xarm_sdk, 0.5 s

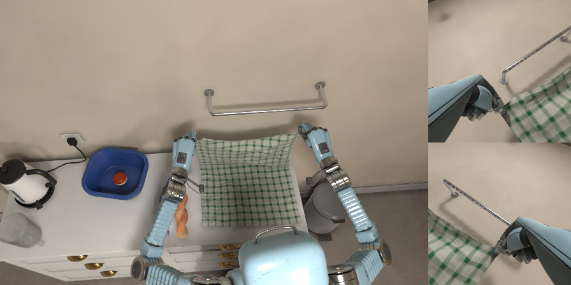R 621 -223 1163, 67 18 -72, 69 18 70, 0, tips 19 83 125, 19 94 128, 6 69 79, -10 65 58, -22 62 51. L 624 208 1162, 67 -19 -72, -69 18 -70, 0, tips 17 -79 126, 18 -94 128, 7 -71 80, -9 -65 57, -22 -62 51. Camera -44 156 2232, 52 -2 -86, -7 -100 -2
right.set_servo_cartesian([621.4, -223.4, 1162.5, 135.7, -0.1, 105.0])
right.set_gripper_position(0)
right.move_thumb(18.7, 83.1, 125.2)
right.move_index(18.8, 93.5, 128.3)
right.move_middle(6.4, 68.5, 79.1)
right.move_ring(-9.5, 64.6, 57.7)
right.move_little(-21.9, 62.2, 51.0)
left.set_servo_cartesian([624.4, 208.5, 1161.7, -135.9, -0.6, -105.4])
left.set_gripper_position(0)
left.move_thumb(17.4, -78.8, 126.5)
left.move_index(18.1, -94.2, 127.9)
left.move_middle(6.7, -71.4, 79.7)
left.move_ring(-9.5, -65.0, 57.5)
left.move_little(-21.5, -62.3, 50.7)

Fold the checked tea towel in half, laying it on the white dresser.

right.set_servo_cartesian([644.6, -226.3, 1106.1, 135.4, -0.2, 104.6])
right.set_gripper_position(5)
right.move_thumb(17.9, 101.6, 116.7)
right.move_index(22.3, 70.2, 118.5)
right.move_middle(7.4, 67.8, 75.0)
right.move_ring(-9.7, 64.6, 58.0)
right.move_little(-21.2, 62.2, 51.2)
left.set_servo_cartesian([650.7, 205.4, 1105.5, -135.2, -0.3, -105.3])
left.move_thumb(18.4, -97.7, 118.9)
left.move_index(22.5, -73.1, 119.2)
left.move_middle(7.4, -70.5, 75.8)
left.move_ring(-9.7, -65.3, 57.4)
left.move_little(-21.3, -62.2, 51.1)
